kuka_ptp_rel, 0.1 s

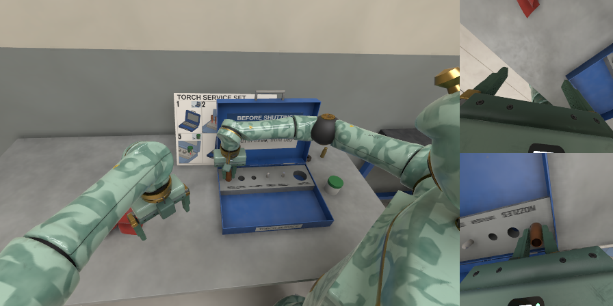R joints 88 12 -90 63 -130 101 -125, 585 -74 59, 0 -1 -100, 57 82 -1, 24. L joints 122 45 -114 105 132 -94 83, 491 226 189, 0 0 -100, 0 -100 0, 110. Torso joints 288. Base. Camera 193 304 688, 53 -50 -69, -66 -75 5

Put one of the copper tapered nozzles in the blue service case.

R: PTP_REL {A1 -0.15, A2 -0.04, A3 0.02, A4 -0.06, A5 -0.08, A6 -0.11, A7 0.04}
R: GRIP(18.3)
